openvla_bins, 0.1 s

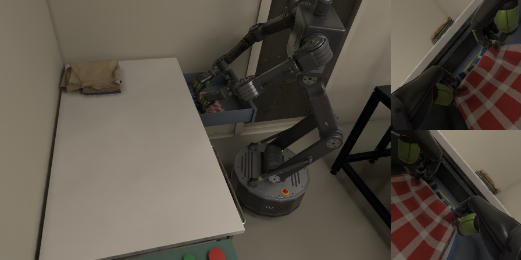R 18 -238 1884, -37 75 56, -77 9 -63, 0, tips 16 45 122, 21 60 125, 4 61 125, -13 56 121, -28 57 109. L 55 -131 1768, -37 75 56, 93 32 19, 0, tips 16 -45 121, 20 -59 125, 4 -60 124, -13 -56 121, -28 -57 109. Base. Camera 1759, 6 -75 -66

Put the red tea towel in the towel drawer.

127 128 127 128 128 128 0 128 128 128 128 128 128 128 128 128 128 128 128 128 128 128 128 128 128 128 128 128 0 128 128 128 128 128 128 128 128 128 128 128 128 128 128 128 128 128 128
